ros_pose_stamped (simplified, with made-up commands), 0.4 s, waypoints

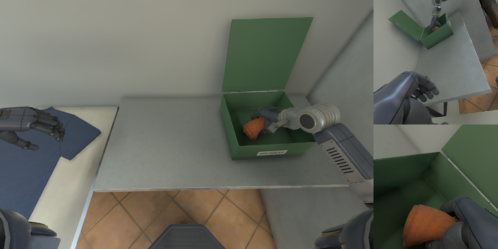R 499 -281 27, 7 2 -100, 94 32 7, 21, tips 15 27 124, 21 63 125, 4 63 125, -12 57 122, -28 59 109. L 354 398 152, 5 -13 -99, -38 92 -14, 53, tips 15 -13 125, 21 -80 125, 4 -81 126, -12 -81 122, -28 -83 109. Base. Head 0 52. Camera 108 1 543, 62 0 -78, 0 -100 0
right_pose: {position: {x: 0.4989, y: -0.2810, z: 0.0267}, orientation: {x: 0.580, y: 0.814, z: 0.028, w: 0.021}}
right_gripper: {position: 0.0205}
right_thumb: {thumb_x: 0.0147, thumb_y: 0.0271, thumb_z: 0.1244}
right_index: {index_x: 0.0212, index_y: 0.0625, index_z: 0.1254}
right_middle: {middle_x: 0.0041, middle_y: 0.0628, middle_z: 0.1254}
right_ring: {ring_x: -0.0122, ring_y: 0.0573, ring_z: 0.1221}
right_little: {little_x: -0.0278, little_y: 0.0587, little_z: 0.1093}
left_pose: {position: {x: 0.3537, y: 0.3982, z: 0.1520}, orientation: {x: -0.194, y: 0.979, z: -0.068, w: 0.011}}
left_gripper: {position: 0.0531}
left_thumb: {thumb_x: 0.0150, thumb_y: -0.0126, thumb_z: 0.1246}
left_index: {index_x: 0.0209, index_y: -0.0805, index_z: 0.1252}
left_middle: {middle_x: 0.0041, middle_y: -0.0809, middle_z: 0.1256}
left_ring: {ring_x: -0.0124, ring_y: -0.0811, ring_z: 0.1217}
left_little: {little_x: -0.0279, little_y: -0.0832, little_z: 0.1093}
base: {forward: 0.0000, left: 0.0000, turn_left: 0.000}
head: {pan: 0.001, tilt: 0.900}

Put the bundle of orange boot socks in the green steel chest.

right_pose: {position: {x: 0.4971, y: -0.2815, z: 0.0238}, orientation: {x: 0.580, y: 0.814, z: 0.027, w: 0.020}}
right_gripper: {position: 0.0212}
right_thumb: {thumb_x: 0.0150, thumb_y: 0.0254, thumb_z: 0.1248}
right_index: {index_x: 0.0212, index_y: 0.0649, index_z: 0.1258}
right_middle: {middle_x: 0.0041, middle_y: 0.0657, middle_z: 0.1259}
right_ring: {ring_x: -0.0127, ring_y: 0.0611, ring_z: 0.1226}
right_little: {little_x: -0.0283, little_y: 0.0622, little_z: 0.1103}
left_pose: {position: {x: 0.3541, y: 0.3983, z: 0.1518}, orientation: {x: -0.194, y: 0.979, z: -0.068, w: 0.011}}
left_gripper: {position: 0.0533}
left_thumb: {thumb_x: 0.0150, thumb_y: -0.0122, thumb_z: 0.1246}
left_index: {index_x: 0.0204, index_y: -0.0804, index_z: 0.1254}
left_middle: {middle_x: 0.0042, middle_y: -0.0816, middle_z: 0.1256}
left_ring: {ring_x: -0.0123, ring_y: -0.0806, ring_z: 0.1215}
left_little: {little_x: -0.0277, little_y: -0.0832, little_z: 0.1091}
base: {forward: 0.0000, left: -0.0001, turn_left: 0.000}
